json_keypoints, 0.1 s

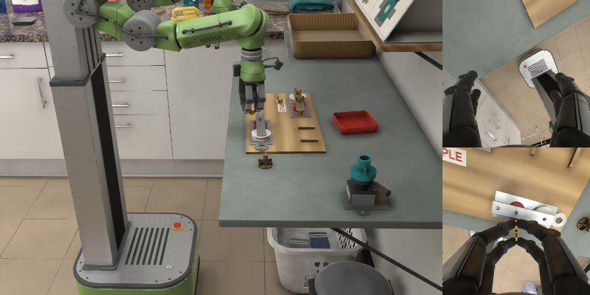R 455 -244 82, 0 0 -100, 29 -96 0, 0, tips 19 -7 146, 18 8 146, -18 7 146, -18 -7 146. L 362 145 167, 0 -2 -100, -52 -85 2, 126, tips 18 74 147, 18 -74 147, -18 -74 147, -18 74 147. Base. Camera 458 -1664 726, -6 88 -48, 100 5 -3
{"right": {"points": [455.6, -243.7, 201.9, 452.5, -234.5, 81.9, 458.3, -253.7, 81.9], "thumb": [18.7, -7.2, 146.0], "index": [18.4, 7.7, 146.2], "middle": [-18.4, 6.9, 146.1], "ring": [-18.4, -6.9, 146.2]}, "left": {"points": [361.9, 147.4, 286.7, 324.1, 82.6, 167.8, 400.5, 207.1, 165.5], "thumb": [18.4, 74.0, 146.6], "index": [18.4, -74.1, 146.5], "middle": [-18.4, -74.1, 146.5], "ring": [-18.4, 74.1, 146.5]}, "base": [0.0, 0.0, 0.000]}

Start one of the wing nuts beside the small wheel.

{"right": {"points": [455.1, -243.8, 202.0, 452.2, -234.6, 81.9, 458.0, -253.8, 82.0], "thumb": [18.6, -2.9, 144.0], "index": [18.4, 1.7, 144.1], "middle": [-18.4, 2.6, 144.5], "ring": [-18.4, -2.4, 144.5]}, "left": {"points": [361.4, 147.3, 286.8, 323.7, 82.6, 167.9, 400.2, 207.1, 165.7]}}
